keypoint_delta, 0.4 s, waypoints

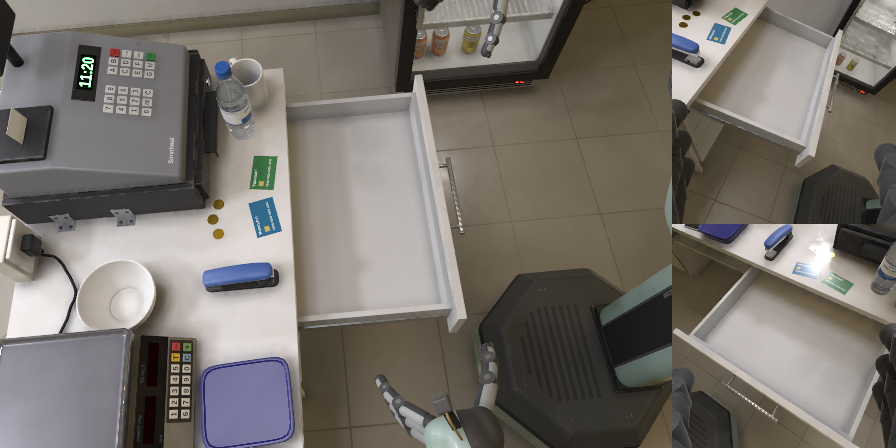R 185 725 706, -56 68 -47, -64 0 77, 126, tips 0 -75 145, 23 74 147, 0 74 147, -23 74 147. L 112 767 117, -16 59 79, 92 -19 33, 126, tips 0 76 145, 23 -74 147, 0 -74 147, -23 -74 147. Camera 1855, -3 91 41, 100 3 0

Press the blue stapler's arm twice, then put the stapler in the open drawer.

R491524488480486499512512506t500507500i500493500m500493500r500493500 L500502503491515492497487505t500492500i500508500m500508500r500508500
